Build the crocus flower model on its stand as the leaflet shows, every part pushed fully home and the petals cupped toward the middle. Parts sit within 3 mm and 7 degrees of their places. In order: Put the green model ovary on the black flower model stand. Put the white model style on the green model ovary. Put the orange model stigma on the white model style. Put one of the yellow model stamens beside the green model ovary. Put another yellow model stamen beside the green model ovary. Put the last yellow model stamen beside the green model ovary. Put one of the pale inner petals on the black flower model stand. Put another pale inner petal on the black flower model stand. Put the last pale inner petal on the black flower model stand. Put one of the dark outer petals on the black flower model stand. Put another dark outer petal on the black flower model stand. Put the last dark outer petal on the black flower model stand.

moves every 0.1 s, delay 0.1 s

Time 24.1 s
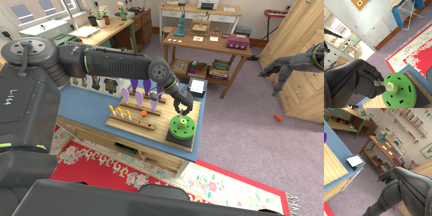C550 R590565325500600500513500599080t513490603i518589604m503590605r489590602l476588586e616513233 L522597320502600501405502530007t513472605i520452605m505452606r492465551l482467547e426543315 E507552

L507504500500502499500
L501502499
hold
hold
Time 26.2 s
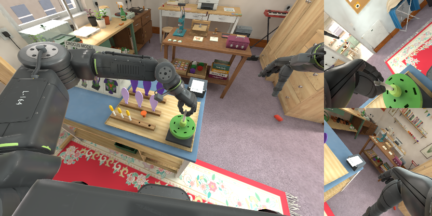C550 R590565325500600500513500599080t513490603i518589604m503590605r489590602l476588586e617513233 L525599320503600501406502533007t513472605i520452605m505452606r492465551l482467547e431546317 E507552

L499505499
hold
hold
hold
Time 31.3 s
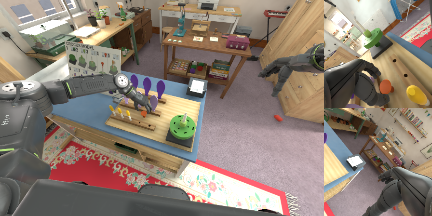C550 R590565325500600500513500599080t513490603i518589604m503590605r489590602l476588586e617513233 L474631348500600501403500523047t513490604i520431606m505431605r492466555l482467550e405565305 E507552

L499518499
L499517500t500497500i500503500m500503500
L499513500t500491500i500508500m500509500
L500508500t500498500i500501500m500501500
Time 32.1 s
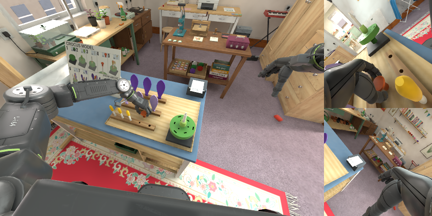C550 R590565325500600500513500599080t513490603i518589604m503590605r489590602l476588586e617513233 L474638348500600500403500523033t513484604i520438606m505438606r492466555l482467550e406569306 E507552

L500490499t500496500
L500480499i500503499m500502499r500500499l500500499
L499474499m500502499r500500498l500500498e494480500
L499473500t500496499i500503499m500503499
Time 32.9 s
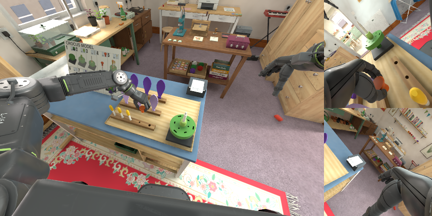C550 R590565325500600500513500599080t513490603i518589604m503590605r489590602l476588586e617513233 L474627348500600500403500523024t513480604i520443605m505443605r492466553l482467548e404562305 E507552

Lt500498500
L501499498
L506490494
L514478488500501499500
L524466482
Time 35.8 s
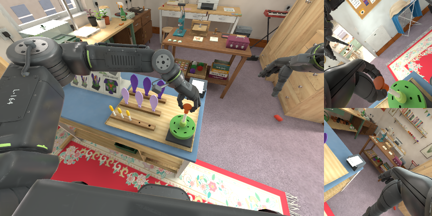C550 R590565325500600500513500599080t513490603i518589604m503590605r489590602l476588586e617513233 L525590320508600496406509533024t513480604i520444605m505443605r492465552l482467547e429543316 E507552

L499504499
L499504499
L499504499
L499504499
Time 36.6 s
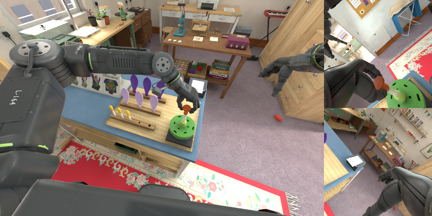C550 R590565325500600500513500599080t513490603i518589604m503590605r489590602l476588586e617513233 L525592320508600496406509533024t513480604i520444605m505443605r492465552l482467547e429544316 E507552

Lt501497499i499502500m500501500
hold
L499501499
L499503499
L499506499500500501500
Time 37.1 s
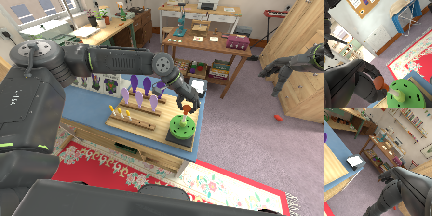C550 R590565325500600500513500599080t513490603i518589604m503590605r489590602l476588586e617513233 L525592320508600496406509533024t513479604i519444605m505443605r492465552l482467547e429544316 E507552

L499507498
L499507498501500501500
L499505499
L499503499
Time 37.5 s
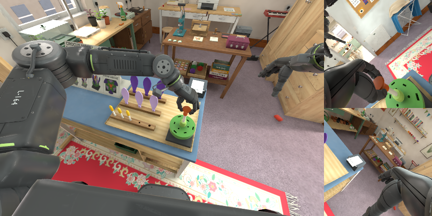C550 R590565325500600500513500599080t513490603i518589604m503590605r489590602l476588586e617513233 L525594320507600496406508533024t513479604i519444605m505443605r492465552l482467547e429545316 E507552

Lt499497500i500502500
hold
hold
hold
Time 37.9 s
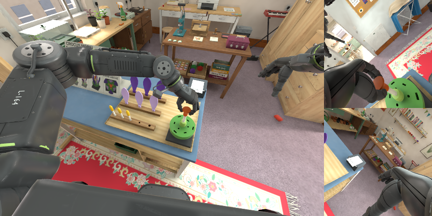C550 R590565325500600500513500599080t513490603i518589604m503590605r489590602l476588586e617513233 L525595320506600497406507533024t513479604i520444605m505443605r492465552l482467547e429545316 E507552

Lt500499500i500501500
Lt501500500i500499500m500501500
Lt500501500m500499500
Lt500502500i500498500m500498500
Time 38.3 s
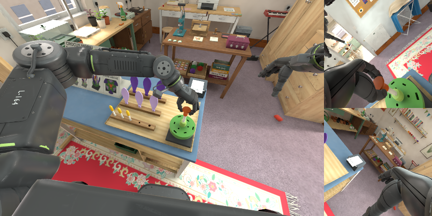C550 R590565325500600500513500599080t513490603i518589604m503590605r489590602l476588586e617513233 L525595320506600497406507533024t513480604i520444605m505443605r492465552l482467547e429545316 E507552

Lt500502500i500497500m500497500
Lt500504500i500495500m500496500
Lt500509500i500490500m500491500r500500502l500500501
Lt500508500i500491500m500492500
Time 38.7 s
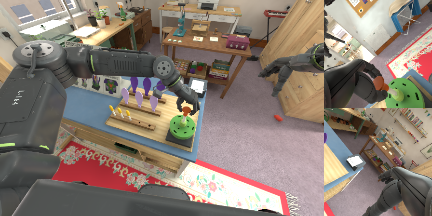C550 R590565325500600500513500599080t513490603i518589604m503590605r489590602l476588586e617513233 L525595320506600497406507533030t513482604i520441605m506440605r492465552l482467547e429545316 E507552

Lm500494500
Lr500500502l501500501
Ll501500501
hold
L499495499r500501501l500500501
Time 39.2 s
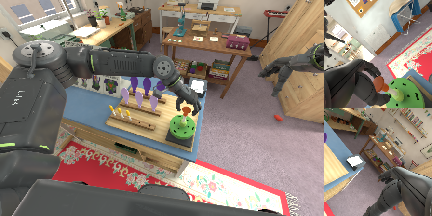C550 R590565325500600500513500599080t513490603i518589604m503590605r489590602l476588586e617513233 L525595320506600497406507533046t513490604i520432605m506432605r492466555l482467549e429545316 E507552

L498485500
L492475502502501499500
L483470506506503498500e484483492
L468474508509505497500t500495500i500505500m500505500e472486488
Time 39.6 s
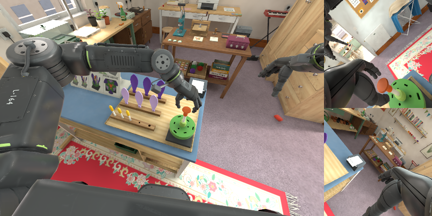C550 R590565325500600500513500599080t513490603i518589604m503590605r489590602l476588586e616513233 L524589320507600498406507534046t513490604i520432605m506431605r492467556l482467550e428543316 E507552

L452483511513507496500e457493482
L440495511513507496500t500495500i500505500m500505500e446503476
L434507510513507497500t500496500i500505500m500505500e445510472
L433516508511506497500t500496500i500505500m500505500e446516468
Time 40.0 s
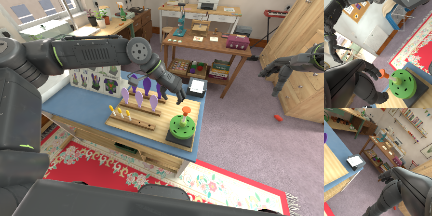C550 R590565325500600500513500599080t513490603i518589604m503590605r489590602l476588586e617513233 L507583325512598512409506542036t513485604i520437606m506437605r492467556l482467550e414541310 E507552

L435521508511506497500t500496500e448518464
L436525509511506496500t500501500i500501500m500501500e454518462
L437527510512507495500t500497499i500503499m500502499r500500499l500500499
L437529512513507495500t500499500i500501500m500501500r500499500l501500500
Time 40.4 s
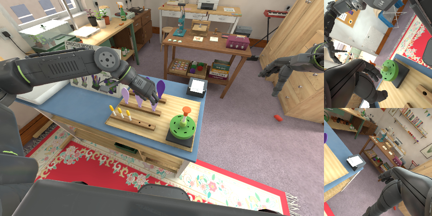C550 R590565325500600500513500599080t513490603i518589604m503590605r489590602l476588586e617513233 L488589329518596523412505548029t513482604i520441605m506441605r492467556l482467550e395548298 E507552

L438529512513507495500t500497500i500502500m500502500r500500499
L437529512513507494500t500498500i500501500m500501500r500500498l500500499
L437526512513507494500t500499500i500499500m500499500r500500501l500500501
L436524511513507494500m500499500r500500501l500500501
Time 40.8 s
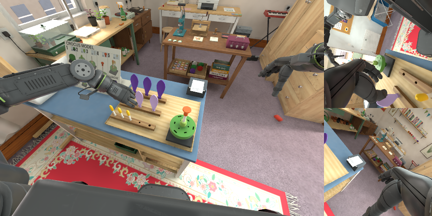C550 R590565325500600500513500599080t513490603i518589604m503590605r489590602l476588586e617513233 L463599335529588537418503557025t513480604i520443605m505443605r492466554l482467549e383555283 E507552

L435522510512507494500l500500501
L435522510512507493500
L436523509512507493500
L445525507511506493500
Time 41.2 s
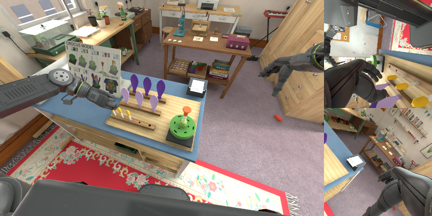C550 R590565325500600500513500599080t513490603i518589604m503590605r489590602l476588586e617513233 L441606340541578547423501564026t513480604i520441605m506442605r492466556l482467550e377558272 E507552

L460527504508504495500
L476523501506503497500
L489514500
hold
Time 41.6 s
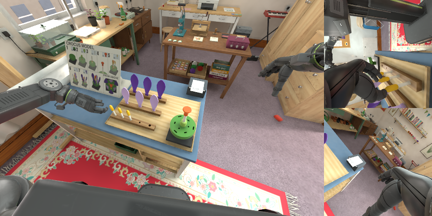C550 R590565325500600500513500599080t513490603i518589604m503590605r489590602l476588586e617513233 L427614341548571552427500568026t513480604i520441605m506442605r492466556l482467550e376560269 E507552

hold
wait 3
L501501499
L502500499
hold
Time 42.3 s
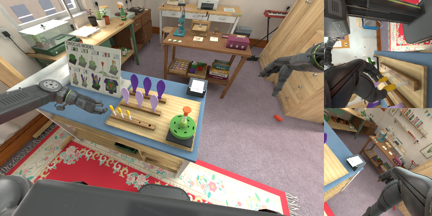C550 R590565325500600500513500599080t513490603i518589604m503590605r489590602l476588586e617513233 L427615341548571552427499569026t513480604i520441605m506442605r492466556l482467550e376560269 E507552

hold
hold
L505508504499500499500
L510516509e505501514
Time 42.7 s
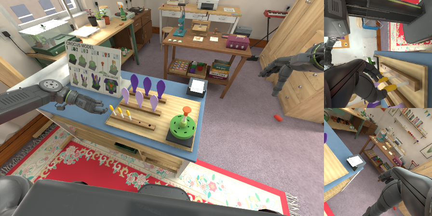C550 R590565325500600500513500599080t513490603i518589604m503590605r489590602l476588586e617513233 L427615342548571552427499569026t513480604i520441605m506442605r492466556l482467550e376560269 E507552

L513521513
L513519513t500498500i500503500m500503500
L509514509t500496500i500505500m500505500
L505508504i500505500
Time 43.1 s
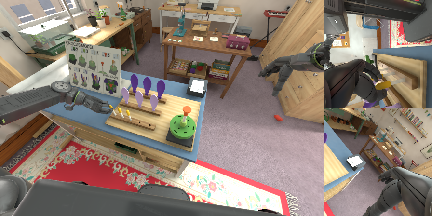C550 R590565325500600500513500599080t513490603i518589604m503590605r489590602l476588586e617513233 L432621346549571551427501569024t513479604i520443605m505443605r492466556l482467550e378562275 E507552

Lt500496500i500505500m500505500
Lt500497500i500505500m500505500
Lt500497500i500505500m500505500
Lt500497500i500505500m500505500
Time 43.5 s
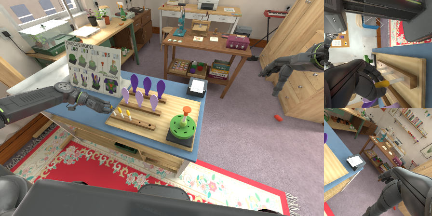C550 R590565325500600500513500599080t513490603i518589604m503590605r489590602l476588586e617513233 L432622347549571551427500569013t513475604i520449605m506449605r492466556l482467550e379563277 E507552

Lt500501500i500505500m500501500
L500499499t500499500i500503500m500501500
L500490499t500495499i500501499m500502499r500500499l500500499
L500480500r500500498l500500498
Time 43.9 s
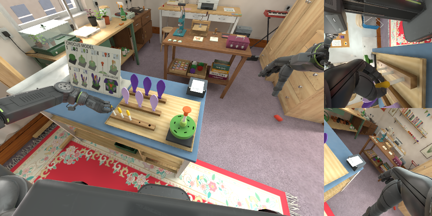C550 R590565325500600500513500599080t513490603i518589604m503590605r489590602l476588586e617513233 L432622347549571551427500569012t513476605i520453606m506451606r492466556l482467550e379563276 E507552

L500474500t500494499i499501499m500503499
L500474499i499502500r500500498l500500498
L500482499
Li500503499r500499498
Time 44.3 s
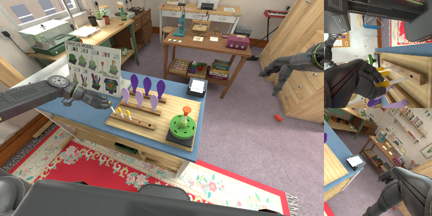C550 R590565325500600500513500599080t513490603i518589604m503590605r489590602l476588586e617513233 L432613347549571551427500569010t513474605i520452606m506451606r492466553l482467548e378560274 E507552

hold
hold
hold
L507491503500501500500
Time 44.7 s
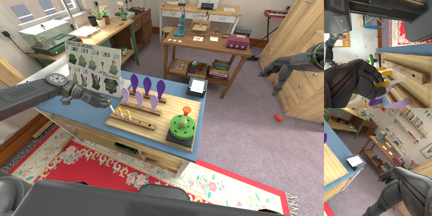C550 R590565325500600500513500599080t513490603i518589604m503590605r489590602l476588586e617513233 L432612347549571551427500569010t513475605i520453605m506451606r492465552l482467547e378560274 E507552

L516481507500502500500
L531475508500504500500
L544475506500505500500
L553483499500506500500e509493518
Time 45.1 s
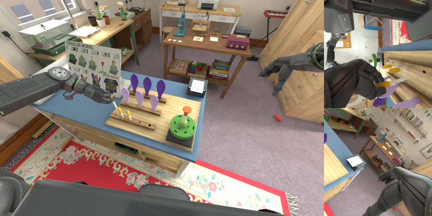C550 R590565325500600500513500599080t513490603i518589604m503590605r489590602l476588586e617513233 L437607349550571550429500570010t513475605i520453605m506451606r492465552l482467547e379559277 E507552

L558492491500505500500
L559500484500505500500
L559502480500505500500
L558501477500506500500
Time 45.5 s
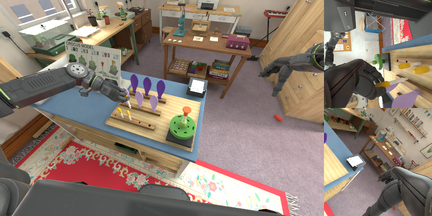C550 R590565325500600500513500599080t513490603i518589604m503590605r489590602l476588586e617513233 L460603346553571546434500575010t513475605i520453605m506451606r492465552l482467547e383559283 E507552

L557499475500507500500e514495521
L556496473500508500500
L555494471500508500500
L554492470500508500500
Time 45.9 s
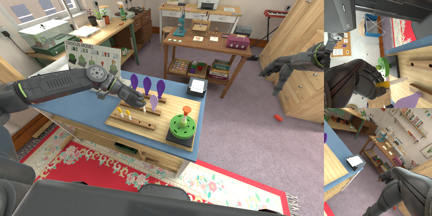C550 R590564325500600500513500599080t513490603i518589604m503590605r489590602l476588586e617513233 L480601337556572541441500581010t513475605i520453605m506451606r492465552l482467547e388558290 E507552

L554492469500508500500
L553492469500508500500e527490527
L553492469500508500500e532486529
L553495469501508500500
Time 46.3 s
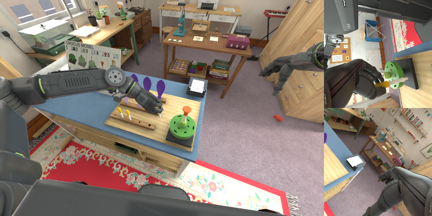C550 R590565325500600500513500599080t513490603i518589604m503590605r489590602l476588586e617513233 L499598326559572536449499586010t513475605i520453605m506451606r492465552l482467547e396557299 E507552

L551500471501507500500
L543505476500505500500
L532509482500503500500
L518508490
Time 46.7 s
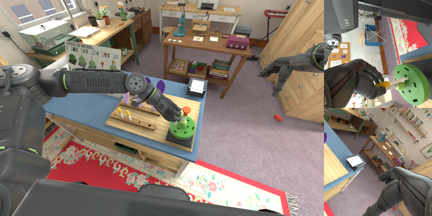C550 R590565325500600500513500599080t513490603i518589604m503590605r489590602l476588586e616513233 L516599316561573532455498590010t513475605i520453605m506451606r492465552l482467547e408555309 E507552

L507505495
hold
hold
hold
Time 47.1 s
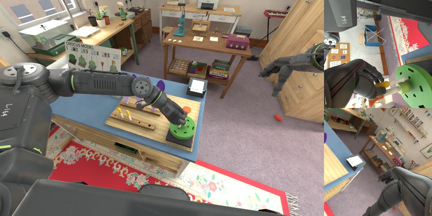C550 R590565325500600500513500599080t513490603i518589604m503590605r489590602l476588586e617513233 L520600315561572531456498590010t513475605i520453605m506451606r492465552l482467547e413555311 E507552

hold
hold
hold
L498501499
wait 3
L500503499
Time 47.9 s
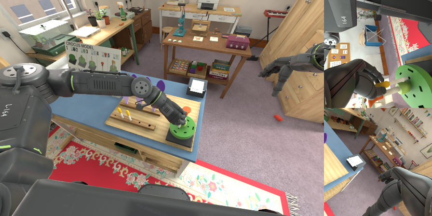C550 R590565325500600500513500599080t513490603i518589604m503590605r489590602l476588586e617513233 L519600315562572531456498590010t513475605i520453605m506451606r492465552l482467547e412556311 E507552

L500504499
L500505499e501495501
L499504499
L499504500
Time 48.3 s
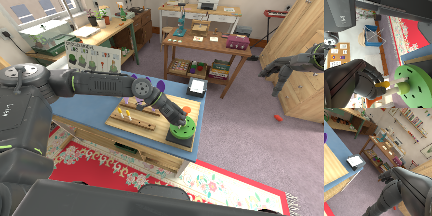C550 R590565325500600500513500599080t513490603i518589604m503590605r489590602l476588586e617513233 L519601315561572531456498590010t513475605i520453605m506451606r492465552l482467547e413556311 E507552

L499504499
L499505499
L499505499
hold
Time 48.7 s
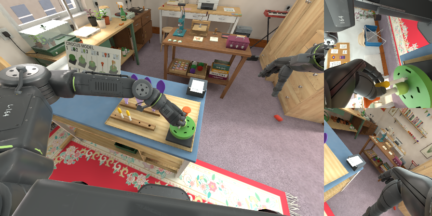C550 R590565325500600500513500599080t513490603i518589604m503590605r489590602l476588586e617513233 L519603315562572531456498590010t513475605i520453605m506451606r492465552l482467547e413556311 E507552

hold
hold
L500504499
L499508499
L499510498
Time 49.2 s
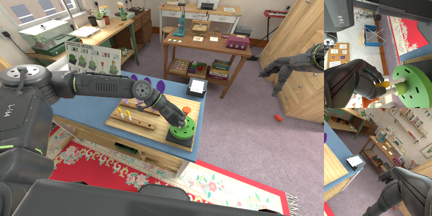C550 R590565325500600500513500599080t513490603i518589604m503590605r489590602l476588586e617513233 L519604315562572531456498590010t513475605i520453605m506451606r492465552l482467547e413557311 E507552

L499510498
L499508499
hold
L499502499t502495499i499501500m499503499
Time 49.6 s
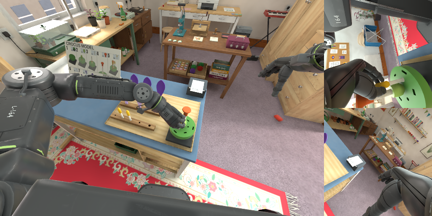C550 R590565325500600500513500599080t513490603i518589604m503590605r489590602l476588586e617513233 L519606314562572531456498590010t513475605i520453605m506451606r492465552l482467547e413559311 E507552

hold
R499501499
Lt501496499i500501500
Lt500499500m500501500
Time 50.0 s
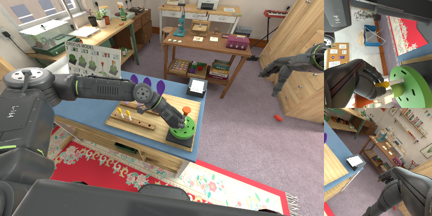C550 R590565325500600500513500599080t513490603i518589604m503590605r489590602l476588586e617513233 L519607314562572531456498590010t513474605i519453606m505451606r492465552l482467547e413559311 E507552

Lt500501500i500499500m500499500
L500500500t500501500i500498500m500498500
Lt500502500i500497500m500498500
Lt500503500i500497500m500497500
L498499498t500504500i500493500m500494500r500500501
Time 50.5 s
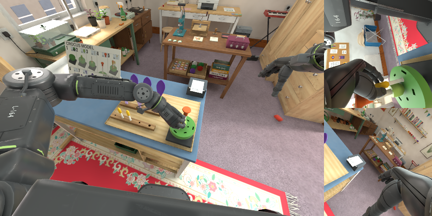C550 R590565325500600500513500599080t513490603i518589604m503590605r489590602l476588586e617513233 L519607315561572531456498590014t512476605i520450606m505449606r492465552l482467547e413559311 E507552

L492493495t500501500r500500502l500500501
L485487492500500499500t500498500i500497500m500498500r500501502
L474482491500499499500t500501500i500496500m500496500r500500502l500500501e473486485
L464482492500498499500l501500501e464485476
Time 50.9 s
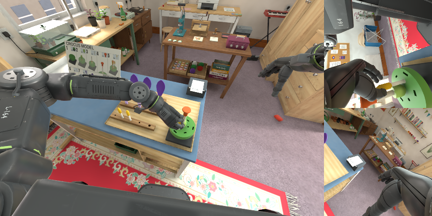C550 R590565325500600500513500599080t513490603i518589604m503590605r489590602l476588586e616513233 L517604313562572531456498590021t512478605i520445606m505444606r492466553l482467548e410558310 E507552

L452489500500495500500r500500501l501500501
L444499508500492500500l500500501
L440509515499490500500l500500501
L439516518500490499500r500500501e460505455
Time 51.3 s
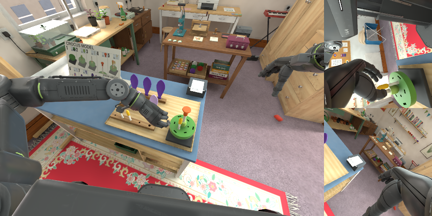C550 R590565325500600500513500599080t513490603i518589604m503590605r489590602l476588586e617513233 L499600314560572536450498586026t512480605i520442606m505441606r492466555l482467549e396555300 E507552

L439520520500490499500
L439521520500490500500
L439519520500490500500
L439516521500490500500
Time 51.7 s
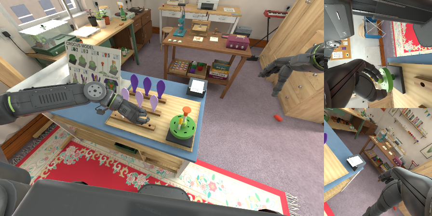C550 R590565325500600500513500599080t513490603i518589604m503590605r489590602l476588586e617513233 L478606322556571543440499580026t512480605i520442606m505441606r492466556l482467550e383559284 E507552

L439514522500490500500
L441513522500490500500
L453517518500491500500
L467520513500493500500
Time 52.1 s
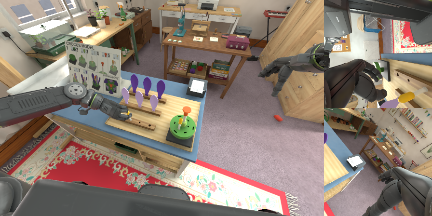C550 R590565325500600500513500599080t513490603i518589604m503590605r489590602l476588586e617513233 L457611330551570549431500572026t512480605i520442606m505441606r492466556l482467550e377559272 E507552

L482516507
hold
hold
hold
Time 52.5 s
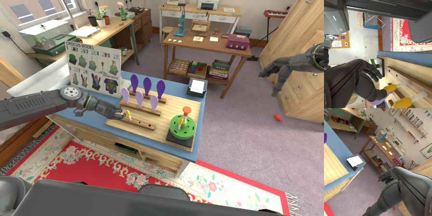C550 R590565325500600500513500599080t513490603i518589604m503590605r489590602l476588586e617513233 L451615333549570551427500569026t512480605i520442606m505441606r492466556l482467550e376560270 E507552

hold
hold
hold
L501501499
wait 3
L505508505
